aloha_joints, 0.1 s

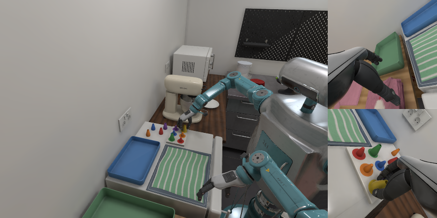R joints 72 94 -88 116 60 -34 33, 424 -438 44, 0 0 -100, 100 9 0, 24, tips 15 24 125, 22 63 126, 4 63 126. L joints 103 42 -102 138 40 -88 100, 446 130 151, 17 0 -99, -99 0 -17, 96, tips 15 12 123, 21 -106 124, 4 -106 125. Torso joints 302. Base. Camera 700 506 776, -12 -85 -51, -99 12 2
[1.791, 0.734, -1.773, 2.405, 0.701, -1.543, 1.743, 1.00, 0.015, 0.012, 0.123, 0.021, -0.106, 0.124, 0.004, -0.106, 0.125, 1.249, 1.632, -1.538, 2.025, 1.050, -0.593, 0.568, 0.25, 0.015, 0.024, 0.125, 0.022, 0.063, 0.126, 0.004, 0.063, 0.126, 0.302, 0.000, 0.000, 0.000]

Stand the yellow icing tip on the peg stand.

[1.791, 0.735, -1.773, 2.406, 0.701, -1.543, 1.743, 1.00, 0.015, 0.012, 0.123, 0.021, -0.106, 0.124, 0.004, -0.106, 0.125, 1.263, 1.648, -1.513, 2.042, 1.088, -0.624, 0.540, 0.28, 0.015, 0.022, 0.125, 0.022, 0.065, 0.126, 0.004, 0.066, 0.126, 0.302, 0.000, 0.000, 0.000]
